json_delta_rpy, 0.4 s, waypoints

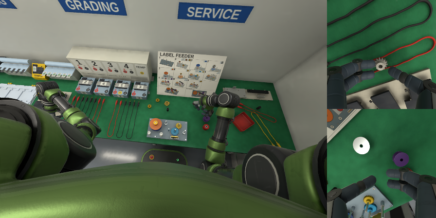R 425 -200 84, 0 0 -100, -52 -86 0, 19, tips 0 -19 130, 12 17 131, -12 17 130. L 344 701 21, 0 0 -100, -88 48 0, 24, tips 0 21 130, 12 -20 131, -12 -20 130. Base. Camera 93 8 785, 42 4 -91, 10 -100 0

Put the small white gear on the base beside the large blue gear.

{"right": {"position": {"x": 0.0, "y": -0.4, "z": -0.1}, "thumb": {"thumb_x": 0.0, "thumb_y": -0.1, "thumb_z": -0.1}, "index": {"index_x": 0.0, "index_y": -0.3, "index_z": 0.2}, "middle": {"middle_x": 0.0, "middle_y": 0.1, "middle_z": -0.1}}, "left": {"position": {"x": -0.5, "y": -0.5, "z": -12.6}, "rotation": {"roll": -0.2, "pitch": 0.3, "yaw": 2.6}, "thumb": {"thumb_x": 0.0, "thumb_y": -0.2, "thumb_z": 0.2}, "index": {"index_x": 0.0, "index_y": 0.1, "index_z": 0.1}, "middle": {"middle_x": 0.0, "middle_y": 0.1, "middle_z": 0.1}}, "base": {"forward": -0.1, "left": 0.0, "turn_left": 0.0}}
